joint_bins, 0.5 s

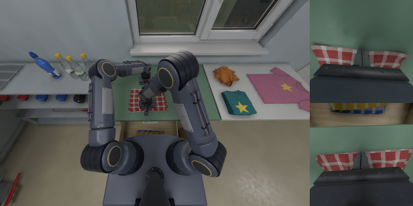R joints -46 59 -13 104 -13 28 46, 383 50 776, 5 0 -100, -7 100 0, 2. L joints -3 69 17 64 -40 62 -141, 585 67 774, -5 -1 -100, 7 -100 0, 2. Torso joints 484. Base. Head 0 60. Camera 39 1 1481, 50 0 -87, 0 -100 0

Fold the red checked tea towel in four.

129 130 128 127 128 127 128 40 128 128 128 128 128 128 128 0 128 128 128 128 128 128
